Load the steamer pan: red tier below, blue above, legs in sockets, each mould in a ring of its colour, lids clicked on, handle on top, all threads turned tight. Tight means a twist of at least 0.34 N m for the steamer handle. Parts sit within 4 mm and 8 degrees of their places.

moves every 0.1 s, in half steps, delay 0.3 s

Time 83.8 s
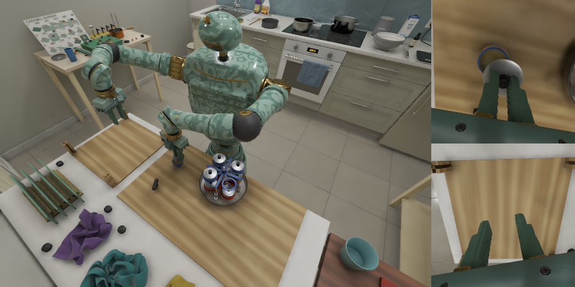C547 R400635408500600501462500407032e381590478 L459667388501600500582499443012e524595359

hold
L501510502
L500520504
L500528504
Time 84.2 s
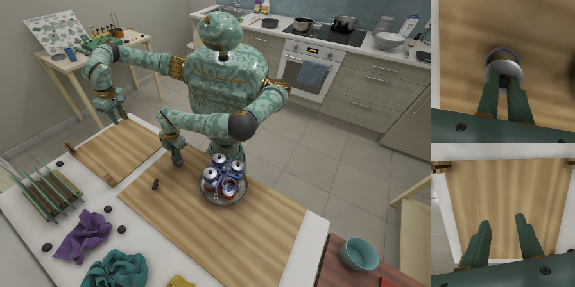C547 R400634408500600501462500407032e381590478 L458669389500600499582500443012e522596360

L502532504
L502528504
L501520502
L500518500
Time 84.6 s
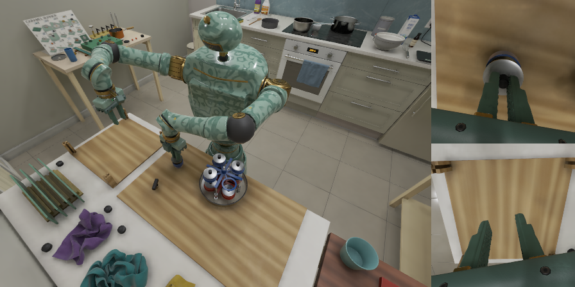C547 R400634408500600501462500407032e381590478 L457674390500600500582500443012e521599360

L502518499
L502520499
L502516499
L504496498
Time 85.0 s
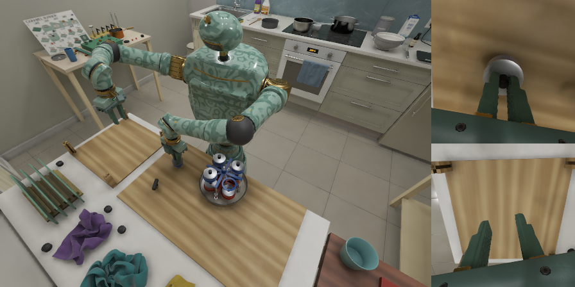C547 R400634409500600500462500407032e381590478 L458677390500600500582500443012e521602360

L509470495
L524440485
L541422474
L554422465e564452476
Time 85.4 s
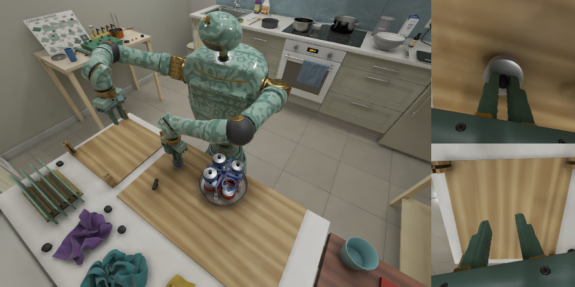C547 R400635408500600501462501407032e381590478 L458676390500600500582500443012e521601360

L559426458e573458476
L561428457
L564430458
L566434457
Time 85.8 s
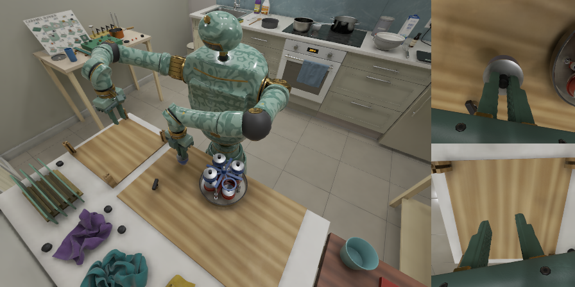C547 R400634408500600501462500407032e381590478 L467661384499600499582500443012e531591356

L568434453
L571440450
L573448449502500499500
L577462449
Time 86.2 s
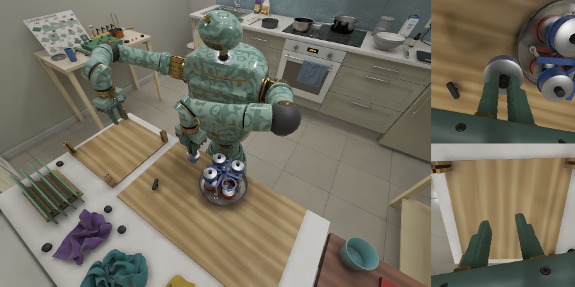C547 R400635408500600501462500407032e381589478 L481646374500600499582500443012e548583353

L580476445
L578492446e579522500
L571506450
L558526459
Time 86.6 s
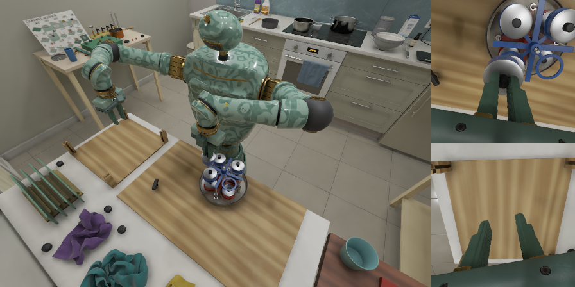C547 R400634408500600501462500407032e381589478 L497637362500600500582500443012e568579352

L546540467
L530538480
L517530489
L507516496
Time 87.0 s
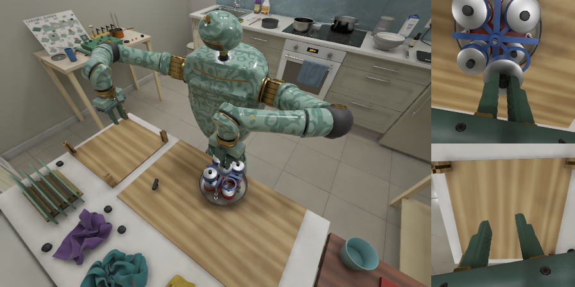C547 R400634408500600501462500407032e381589478 L512640352500600500582500443012e584585352

hold
hold
L501508497
L502522495
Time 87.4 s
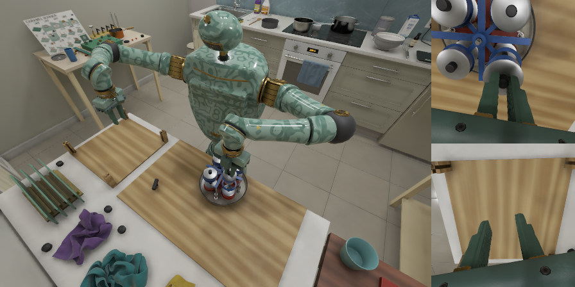C547 R400634408500600501462500407032e381589478 L515646349500600500582500443012e588590352

L504534495
L504538498
L500532500
L500520500
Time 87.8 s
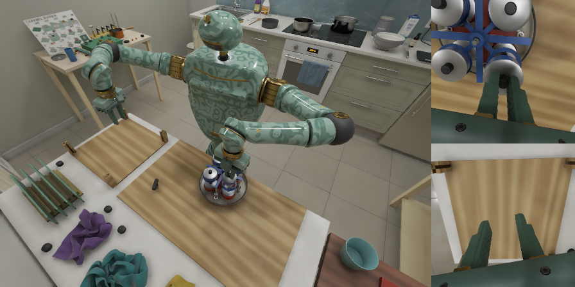C547 R400634408500600501462500407032e381589478 L515649349500600500582500443012e588591352

L501508502
L501500502
hold
hold
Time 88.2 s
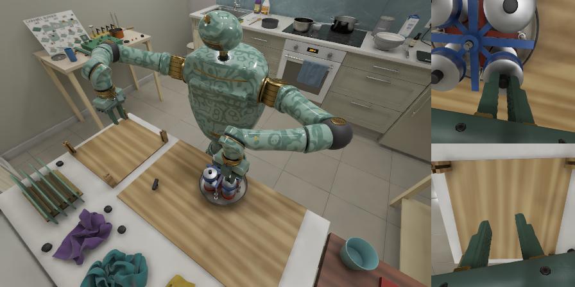C547 R400634408500600501462500407032e381589478 L515656348500600500582500443012e588596351

L500500500500500500520
hold
L501500502
hold
L500492500
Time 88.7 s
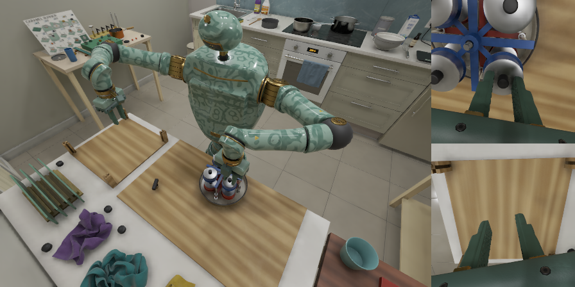C547 R400634408500600501462500407032e381589478 L515656348500600500582500443032e588596351

L498478501
L487468505500498500500
L470466507500494500500
L448472509500488500500
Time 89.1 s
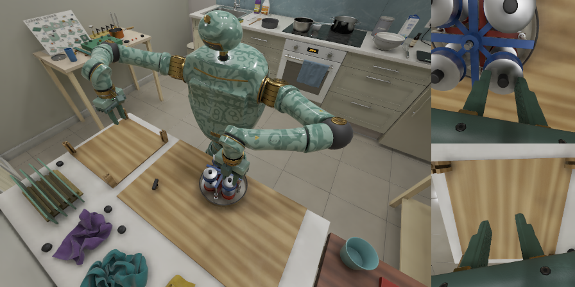C547 R400634408500600501462500407032e381589478 L515655348500600500582500443032e588595351

L423484513500484500500
L408496514500482500500
L404504514500482500500
L405514516500482500500
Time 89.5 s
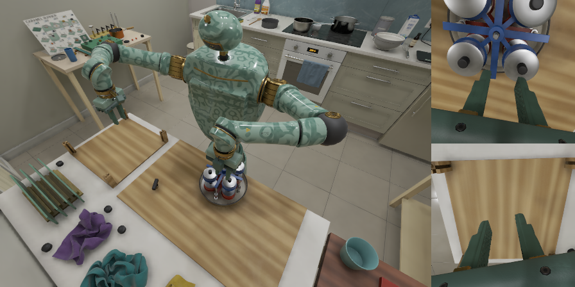C547 R400634408500600501462500407032e381589478 L506648350500600500586500448032e582590350

L407524516499482503500
L407530516499482503500
L410536513498482501500
L408540514498482501500
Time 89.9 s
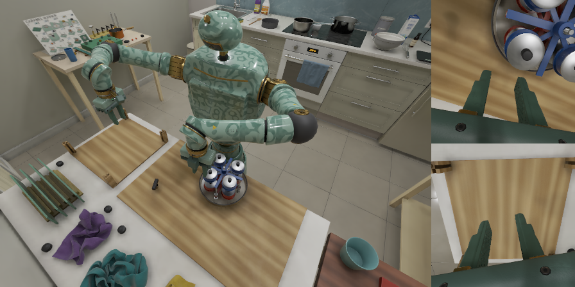C547 R400634408500600501462500407032e381589478 L485650353501600500592499461032e560587349

L411542515499482503500
L413544514499482503500
L412544512499484503500
L414544513499484503500
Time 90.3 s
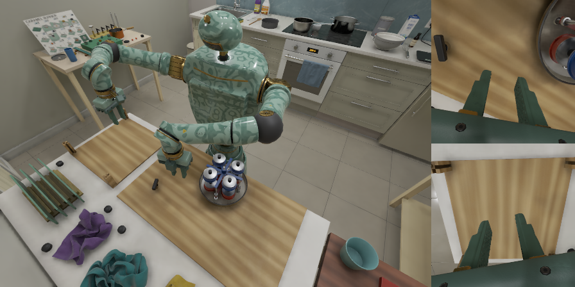C547 R400634408500600501462500407032e381589478 L465659356501600500596499474032e539591353

L418546511499484503500
L433542510499488503500
L458532506496492502500
L479520502
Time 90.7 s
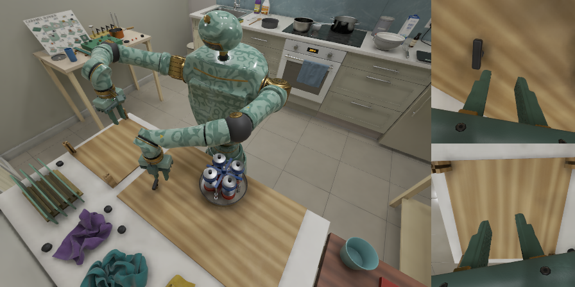C547 R400634408500600501462500407032e381589478 L445669359501600501599499487032e519599361

hold
hold
hold
hold
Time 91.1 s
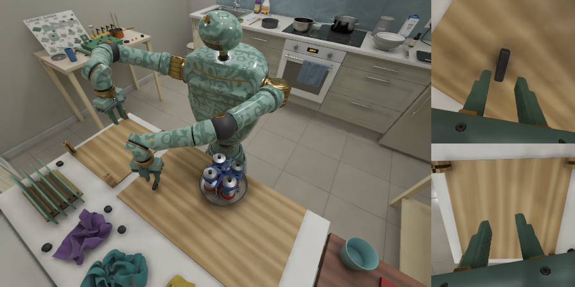C547 R400634408500600501462500407032e381589478 L437675361501600500600499492032e508607370

L499508503500498500500
L498520505
L498532505
L498540505
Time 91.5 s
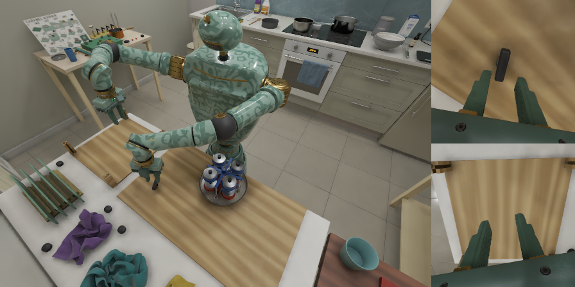C547 R400634408500600501462500407032e381589478 L437675361500600500600500492032e508607370

L500532504
L501522502
hold
L500502500
